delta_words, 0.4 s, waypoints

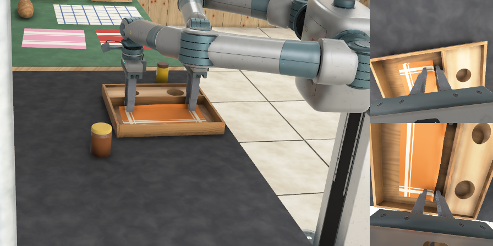R 94 808 1890, 0 100 -1, -25 1 97, 30. L -106 808 1838, 0 100 -1, -25 1 97, 30. Base. Camera 835, 4 42 91, 100 -9 0

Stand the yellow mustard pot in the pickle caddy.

R up 33 away 1 tipaway 0 L up 33 B500500500
